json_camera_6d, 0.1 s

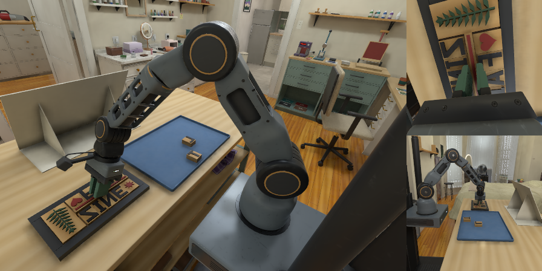R -304 159 563, -31 93 20, -82 -37 43, 13. Base. Camera 1351, 8 -83 -55
{"arm": {"position": [-0.304, 0.159, 0.563], "rotation": [-0.476, 0.026, -0.879, -0.821, -0.370, 0.434], "gripper": 0.013}, "base": [0.000, 0.000, 0.000]}

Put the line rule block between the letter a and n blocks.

{"arm": {"position": [-0.304, 0.159, 0.563], "rotation": [-0.480, 0.026, -0.877, -0.822, -0.363, 0.439], "gripper": 0.028}, "base": [0.000, 0.000, 0.000]}
